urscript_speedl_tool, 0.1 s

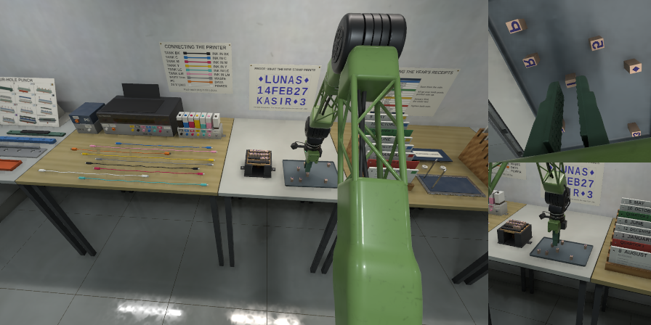R 303 751 836, -1 100 0, 6 0 100, 17. Base. Camera 794, 0 64 77, 100 0 0

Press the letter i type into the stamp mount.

speedl(in_tool([-0.003, 0.002, 0.007, 0.00, 0.00, 0.00]), a=5)
rq_move(214)
set_base([0.000, 0.000, 0.00])
